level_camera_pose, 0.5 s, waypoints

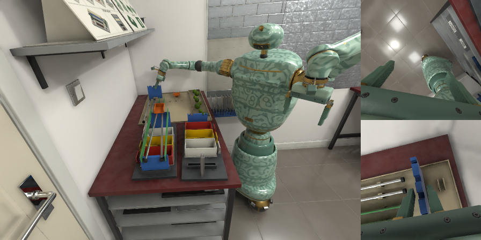R -246 478 1432, -49 87 -2, -4 0 100, 26. L 448 342 572, -1 100 0, -62 0 78, 110. Base. Camera 592, -3 50 87, 100 6 0
R438620608451587498496500600026 L612586393499600500438500578110 B500500500

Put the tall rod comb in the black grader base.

R439621608451587498496500600000 L612586393500600500437500578110
